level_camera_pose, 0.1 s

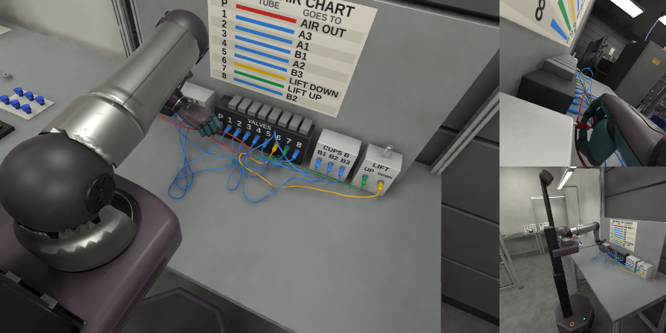R -66 652 691, 44 90 -5, 74 -39 -54, 1, tips 15 35 106, 18 56 109, 6 45 62, -11 43 55, -22 42 50. Base. Camera 1584, 5 76 65, 100 -7 0
R483663423544590495574461446001t500500500i500500500m500500500r500500500l500500500 B500500500

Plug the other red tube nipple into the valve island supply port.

R483663423544590495574461446000t503510495i502489493r501500500l501500500
